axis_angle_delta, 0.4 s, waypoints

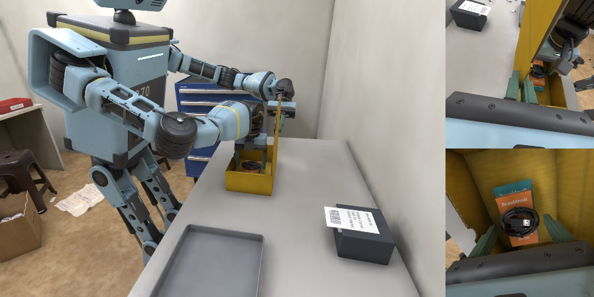R 480 -14 58, 1 1 -100, 100 -1 1, 87. L 570 90 167, -8 -84 -54, -100 8 2, 6. Base. Camera 595 -809 518, -24 87 -44, 97 25 -5

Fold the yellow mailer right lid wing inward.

right position: -0.1 -0.5 2.7; rotation: -0.45 0.85 0.29 0.2
left position: 0.0 0.0 -0.1; rotation: 0.84 0.47 0.26 0.2; gripper: 0.0
base: 0.0 0.0 0.0
